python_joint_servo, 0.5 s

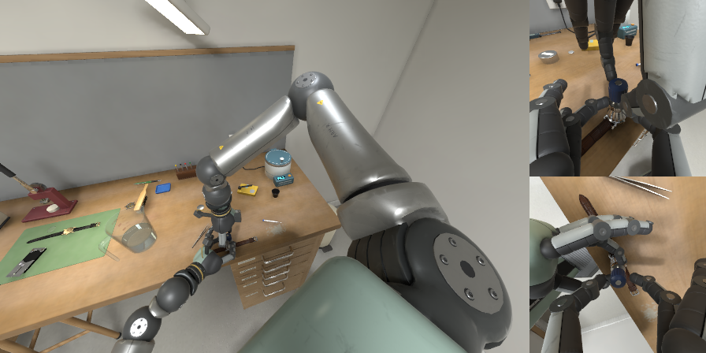R joints 111 30 -129 115 -57 5 -147, 465 -163 83, 0 1 -100, 74 -68 0, 34, tips 0 -26 145, 23 102 129, 0 25 146, -23 102 129. L joints 9 16 -42 105 -32 -25 110, 463 -156 48, 37 -84 -40, -92 -39 -4, 20, tips 0 19 144, 23 -78 145, 0 -18 146, -23 -78 145. Torso joints 835. Base. Head -39 41. Camera 120 -54 669, 58 -47 -66, -63 -78 0
right.servo_j([1.932, 0.525, -2.244, 2.006, -1.000, 0.084, -2.568])
right.gripper.move(0.034)
right.move_thumb(0.000, -0.026, 0.145)
right.move_index(0.023, 0.102, 0.129)
right.move_middle(0.000, 0.025, 0.146)
right.move_ring(-0.023, 0.102, 0.129)
left.servo_j([0.164, 0.271, -0.739, 1.832, -0.561, -0.439, 1.924])
left.gripper.move(0.020)
left.move_thumb(0.000, 0.019, 0.144)
left.move_index(0.023, -0.078, 0.145)
left.move_middle(0.000, -0.018, 0.146)
left.move_ring(-0.023, -0.078, 0.145)
torso.move(0.835)
base.move(0.000, 0.000, 0.000)
head.move(-0.680, 0.721)

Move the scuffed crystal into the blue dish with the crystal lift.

right.servo_j([1.937, 0.518, -2.261, 2.003, -0.981, 0.087, -2.747])
right.move_index(0.023, 0.102, 0.130)
right.move_middle(0.000, 0.026, 0.146)
left.servo_j([0.163, 0.270, -0.740, 1.826, -0.557, -0.435, 1.918])
left.gripper.move(0.005)
left.move_thumb(0.000, -0.004, 0.134)
left.move_middle(0.000, 0.018, 0.125)
